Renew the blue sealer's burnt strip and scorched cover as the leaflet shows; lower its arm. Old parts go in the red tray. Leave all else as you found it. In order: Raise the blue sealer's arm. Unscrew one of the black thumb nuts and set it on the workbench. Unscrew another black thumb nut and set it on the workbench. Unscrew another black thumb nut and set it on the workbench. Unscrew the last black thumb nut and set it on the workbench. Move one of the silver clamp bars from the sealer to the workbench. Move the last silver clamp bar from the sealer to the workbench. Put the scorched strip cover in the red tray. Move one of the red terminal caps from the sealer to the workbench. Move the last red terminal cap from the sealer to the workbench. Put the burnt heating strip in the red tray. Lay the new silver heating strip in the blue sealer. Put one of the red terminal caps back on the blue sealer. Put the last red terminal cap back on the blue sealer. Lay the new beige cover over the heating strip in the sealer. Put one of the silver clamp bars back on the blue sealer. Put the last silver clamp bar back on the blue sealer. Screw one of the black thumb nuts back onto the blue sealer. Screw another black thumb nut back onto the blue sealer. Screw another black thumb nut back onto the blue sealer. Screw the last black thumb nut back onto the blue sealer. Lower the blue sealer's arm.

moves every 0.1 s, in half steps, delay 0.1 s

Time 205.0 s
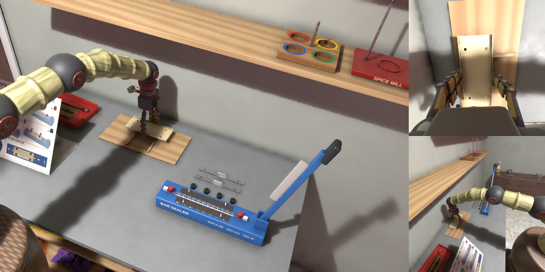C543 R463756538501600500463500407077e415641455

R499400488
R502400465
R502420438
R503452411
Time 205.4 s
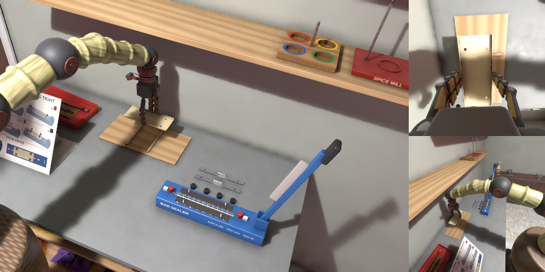C543 R463737532501600501463501407077e413623448

R503476403
R501494418
R502496448
R498498476
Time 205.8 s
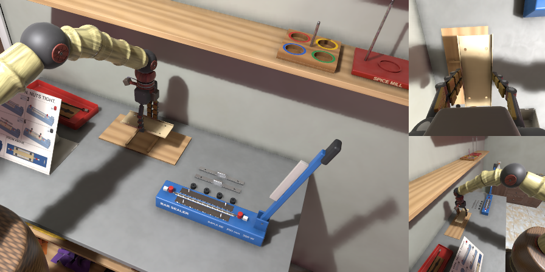C543 R464734516501600501463501407077e413612440

hold
hold
R500494498
hold
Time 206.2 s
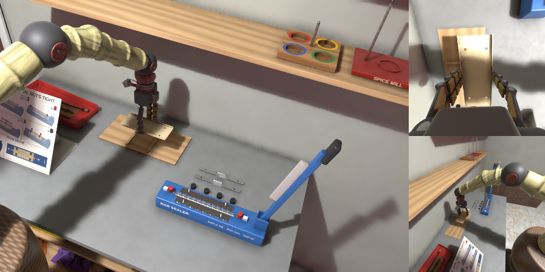C543 R464734516501600500463500407077e413611439

hold
hold
B500495500
B499486500
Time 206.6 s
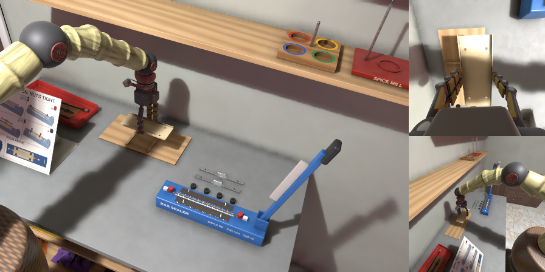C543 R464734515501600500463500407077e413611439

B498474500
B498463500
B497453500
R503496497500500502500 B497445500
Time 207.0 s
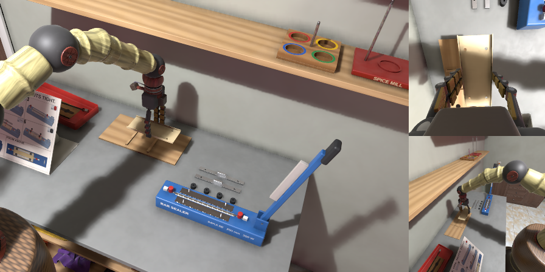C543 R476734509501600500463500407077e425611432

B496438499
R498496499 B496432499
B496428499
B496427500
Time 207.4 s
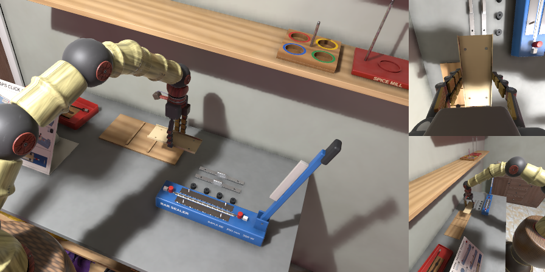C543 R499734496500600500463500407077e449611420

B495427500
B495428499
B496432499
B496438499
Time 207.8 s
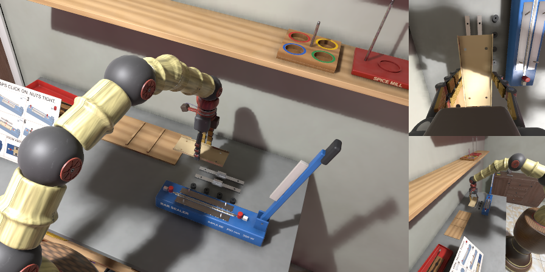C543 R525734482500600500463500407077e474611406

B497445500
B497453500
B498463500
B498474500
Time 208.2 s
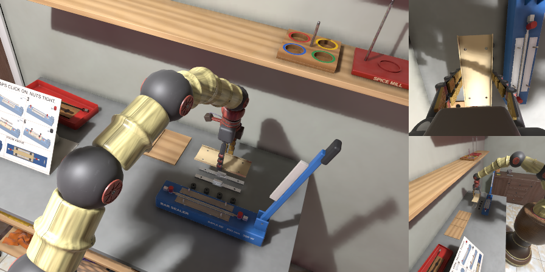C543 R541734474500600500463500407077e488611399

B499486500
hold
hold
hold
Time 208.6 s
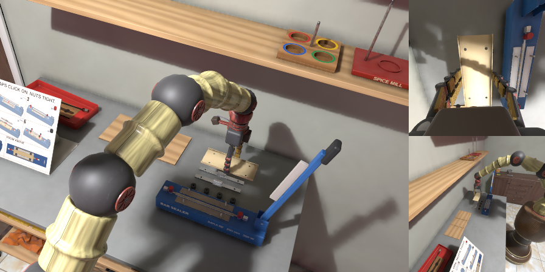C543 R545734471500600500463500407077e494611395

hold
hold
R489498482
R477502464
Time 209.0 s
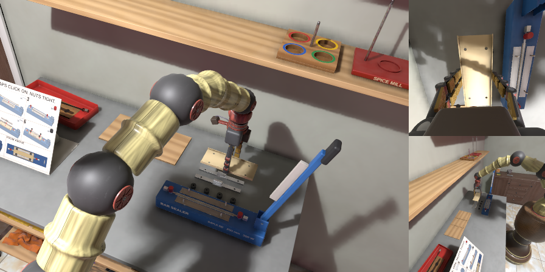C543 R545734470500600500463500407077e494611395

R457506432
R442510407
R431514387
R431516385
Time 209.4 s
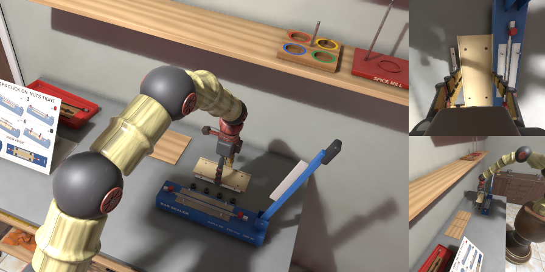C543 R536736457501600501463501407077e490603389

R438518398
R449518418499498502500
R469524450
R488526476
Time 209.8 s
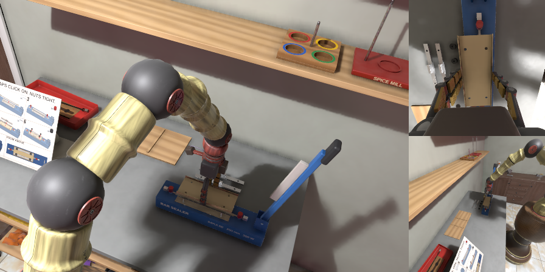C543 R524740438500600501464501407077e484594379

R499518494
hold
hold
hold
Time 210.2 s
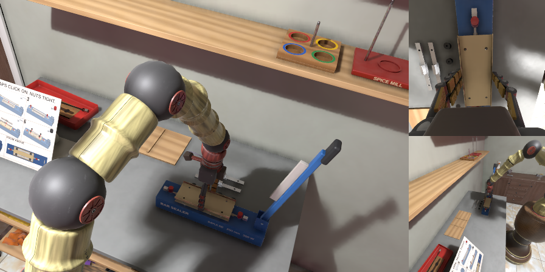C543 R524744437500600500464500407077e484596380

hold
hold
hold
hold
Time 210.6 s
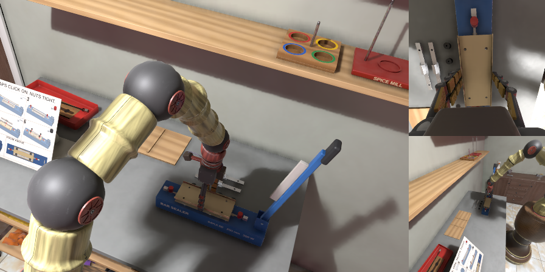C543 R523744437500600500464500407077e484595380

hold
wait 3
R502498500
hold
hold
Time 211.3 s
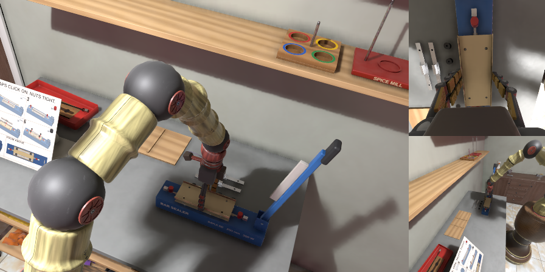C543 R524744437500600500464500407077e484596380

hold
R498496499
R496498499
R498506500
R500514498
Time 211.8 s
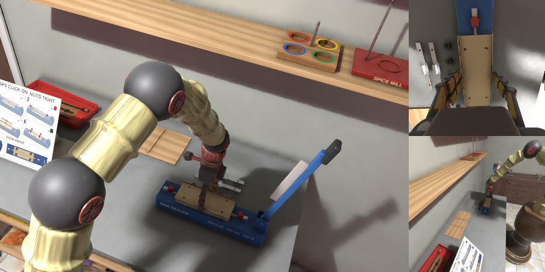C543 R523744437500600500464500407077e484596380

R500518498
R498518499
R500516498
R500512498
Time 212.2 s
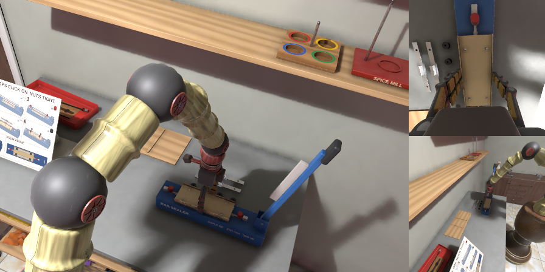C543 R523748437500600500464500407077e485598382

R500506498
R500500498
hold
hold
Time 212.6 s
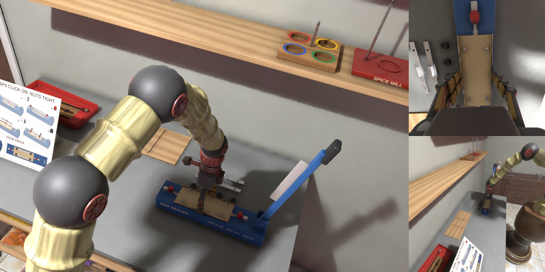C543 R523750437500600500464500407077e486599382

R500498498500500500512
hold
hold
hold
hold
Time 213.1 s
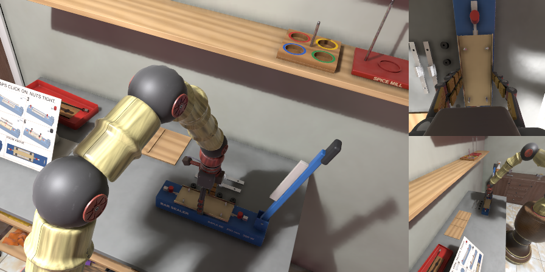C543 R523750437500600500464500407080e486599382

hold
hold
hold
R500480498
R500462502500500500460
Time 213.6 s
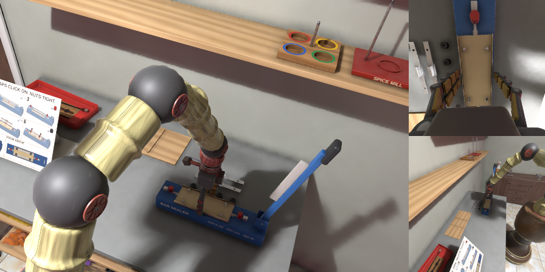C543 R523750437500600500464500407089e486599382

R508446515500500500460
R512446532500500500460
R527464568
R539484602
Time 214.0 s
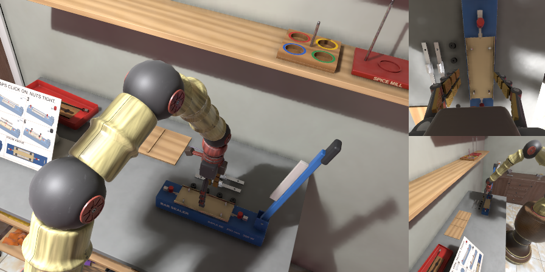C543 R526740444500600500464500407086e485596382

R548502620500500500460
R548508622500500500460
R539528602502500500460
R530550573502500500462
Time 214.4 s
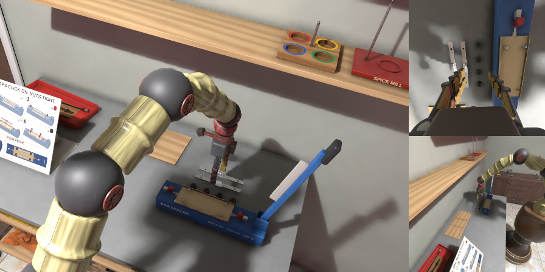C543 R535742468500600499464499407053e490611396

R515556537
R508544517
R500522502
R499508496
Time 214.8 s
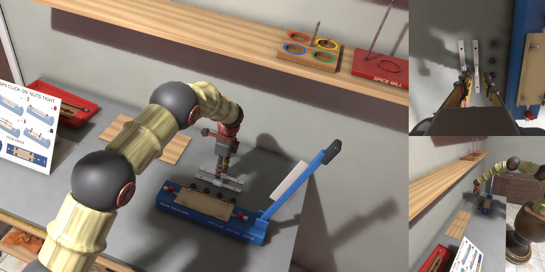C543 R538752474500600499464499407024e493620401

hold
hold
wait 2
R500496498
hold
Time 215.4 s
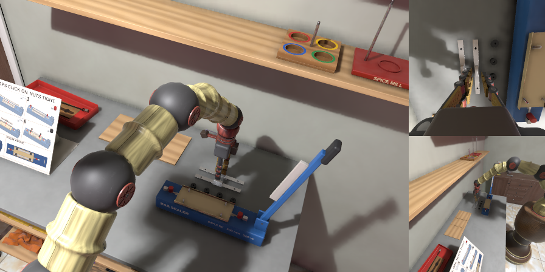C543 R538752473500600500464500407024e493621401

hold
R500508498
R500520498
R500534498
R500540500502500500476
R500538498
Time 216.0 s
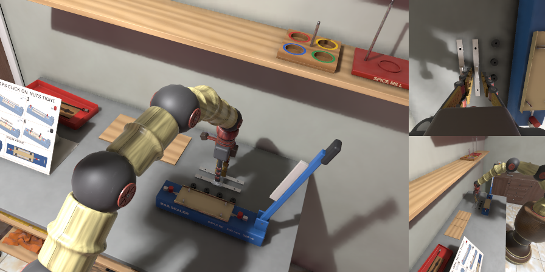C543 R538756473500600500464500407024e493623402

R499526496
R500512498
hold
hold
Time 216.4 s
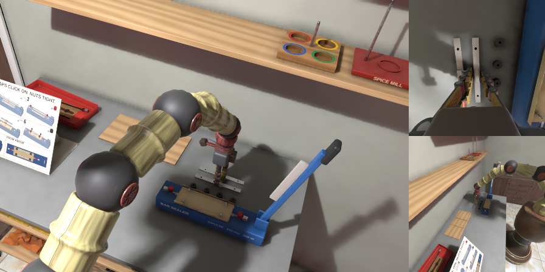C543 R538763474500600500464500407019e494627403

hold
hold
hold
hold
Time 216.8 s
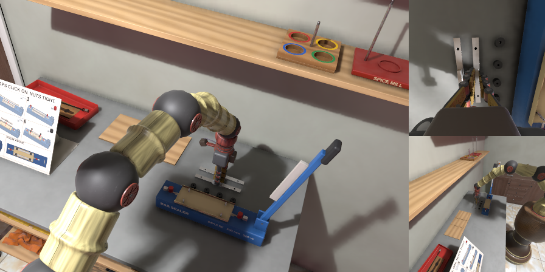C543 R538763474500600500464500407009e494627403

R500482498
R500464498
R500438498
R499420494
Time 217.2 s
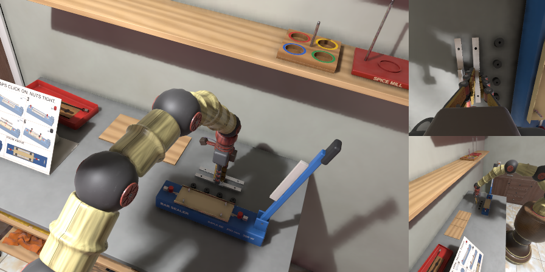C543 R538760474500600500464500407009e494625402

R495402487
R489398472
R478420444
R467448413
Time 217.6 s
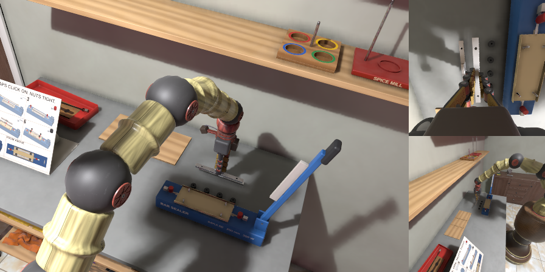C543 R536741470501600501464501407009e489609394

R459478391
R458488385
R455498383
R456500387
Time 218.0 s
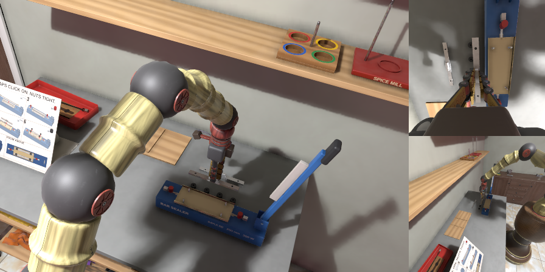C543 R528737449501600501464501407009e484595381

R463504406
R473506430498502500500
R485516463
R494520483
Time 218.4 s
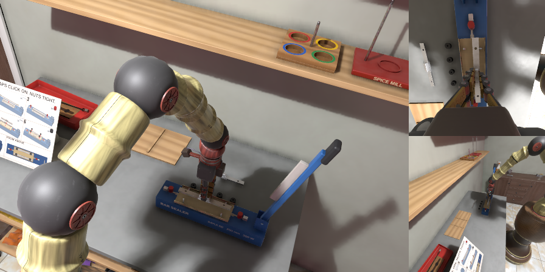C543 R521738432501600501463501407009e481590375

R499516496
hold
hold
hold
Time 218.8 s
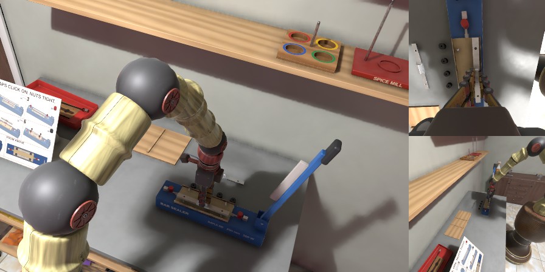C543 R521741432500600500463500407009e482592376

hold
hold
hold
hold
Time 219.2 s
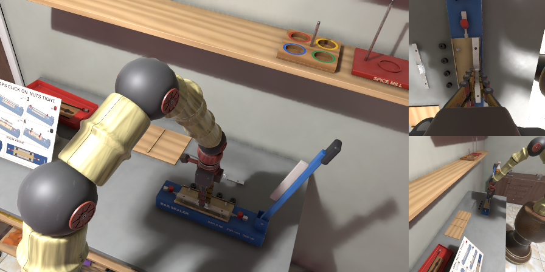C543 R521741432500600500463500407009e482592375

hold
R499498496500498500500
R500502498
R500508498
R500512498
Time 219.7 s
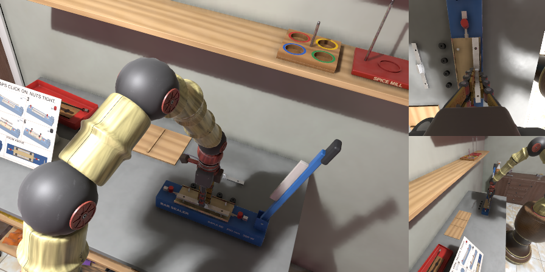C543 R521742432500600500464500407009e482592376

R500514498
R500514498
R500512498
R500510498
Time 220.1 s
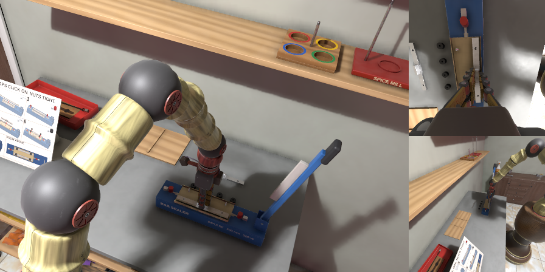C543 R521745432500600500464500407009e483594377

R500506498
hold
hold
R500498498500500500513
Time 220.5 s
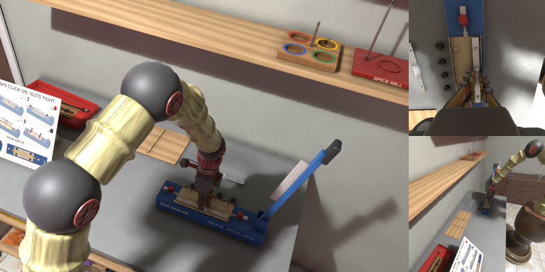C543 R521746432500600500464500407009e484595378

hold
hold
hold
hold
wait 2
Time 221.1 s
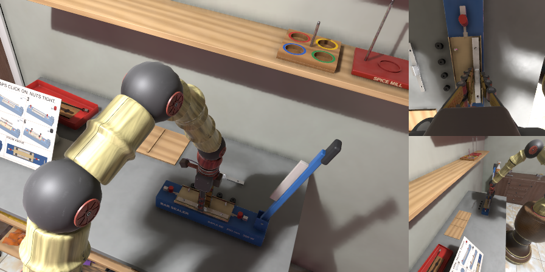C543 R521747432500600500464500407022e484595378

hold
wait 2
R500482498
R500468498500500500503
R502462508
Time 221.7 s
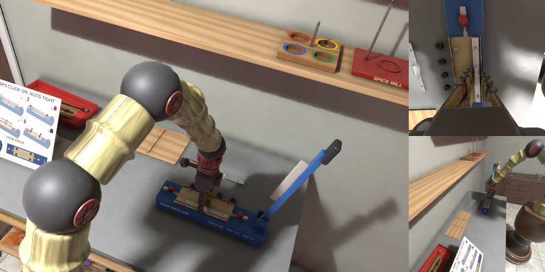C543 R521744432500600500464500407022e483593377

R507470519
R521480551
R531492579500500500503
R541498601
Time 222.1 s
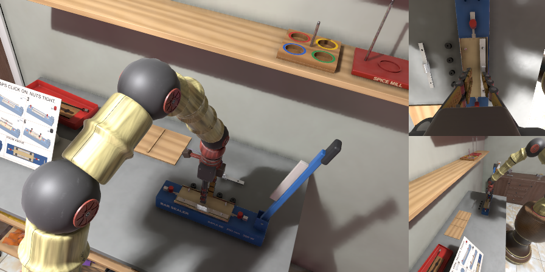C543 R524740438500600500464500407025e483593378

R545498610
R546496614
R544498615
R544500615
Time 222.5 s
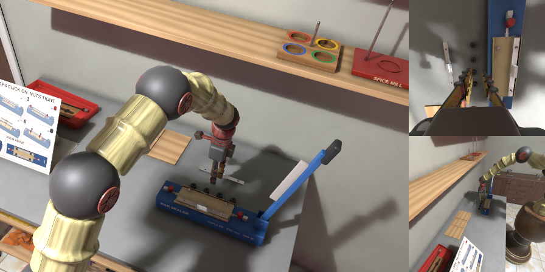C543 R534740464500600499464499407025e489607393

R542508607
R535532586
R525554560
R511558530
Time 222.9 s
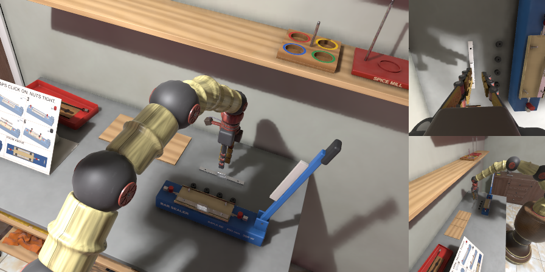C543 R541744481500600499464499407025e493620402

R505540511
R500518500
hold
hold
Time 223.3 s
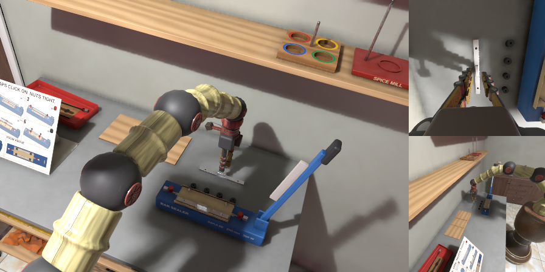C543 R542752484500600500464500407025e495629406

hold
hold
hold
hold
R500506498
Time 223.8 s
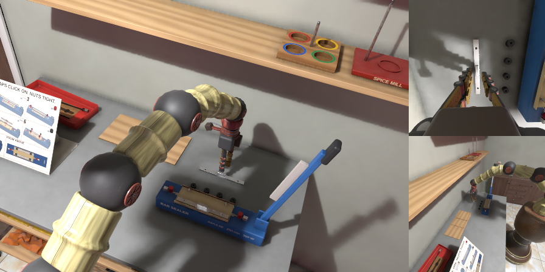C543 R542752484500600500464500407025e495629406

R500520498
R499536496
R500542498500500500475
R500536498
